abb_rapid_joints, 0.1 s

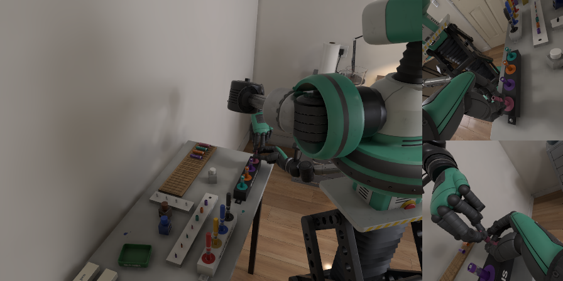R joints 26 9 -75 74 111 40 7, 467 162 73, 45 87 -21, 89 -46 1, 7, tips 16 34 124, 26 54 125, 7 56 125, -11 42 56, -22 41 51. L joints 81 19 -104 51 111 -102 -150, 471 164 110, -1 0 -100, 100 -3 -1, 6, tips 16 -38 124, 25 -60 126, 5 -59 125, -10 -43 56, -22 -42 51. Torso joints 323. Base. Camera -552 608 840, 82 -20 -54, -24 -97 0
T_ROB_R: MoveAbsJ [26.4,8.6,-75.1,73.5,111.1,40.1,6.8], vmax, fine, tool0;
T_ROB_R: g_MoveTo 6.5;
T_ROB_R: Set_thumb [15.7,33.8,124.1];
T_ROB_R: Set_index [26.3,54.2,125.5];
T_ROB_R: Set_middle [6.7,56.3,125.1];
T_ROB_R: Set_ring [-10.6,42.5,56.0];
T_ROB_R: Set_little [-21.9,41.5,51.0];
T_ROB_L: MoveAbsJ [81.1,19.2,-103.6,51.5,110.9,-101.7,-150.1], vmax, fine, tool0;
T_ROB_L: g_MoveTo 6.4;
T_ROB_L: Set_thumb [16.3,-38.1,123.7];
T_ROB_L: Set_index [24.6,-60.0,126.3];
T_ROB_L: Set_middle [5.4,-59.0,124.6];
T_ROB_L: Set_ring [-10.2,-42.8,55.7];
T_ROB_L: Set_little [-21.8,-41.8,50.7];
Set_torso [323.1];
Set_base [0.0,0.0,0.0];

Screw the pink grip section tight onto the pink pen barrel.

T_ROB_R: MoveAbsJ [26.4,8.6,-75.2,73.6,110.8,40.2,7.0], vmax, fine, tool0;
T_ROB_R: g_MoveTo 0.0;
T_ROB_R: Set_thumb [19.0,61.6,112.1];
T_ROB_R: Set_index [18.8,34.8,115.6];
T_ROB_R: Set_middle [5.9,47.2,121.5];
T_ROB_R: Set_ring [-10.8,42.8,55.6];
T_ROB_R: Set_little [-21.2,40.6,51.8];
T_ROB_L: MoveAbsJ [79.8,25.7,-100.4,54.5,118.4,-94.3,-131.5], vmax, fine, tool0;
T_ROB_L: g_MoveTo 18.8;
T_ROB_L: Set_thumb [15.3,-31.1,123.7];
T_ROB_L: Set_index [23.6,-66.4,125.5];
T_ROB_L: Set_middle [5.4,-65.8,124.8];
T_ROB_L: Set_ring [-10.2,-41.8,58.7];
T_ROB_L: Set_little [-21.8,-40.8,53.2];
Set_base [0.1,0.0,0.0];
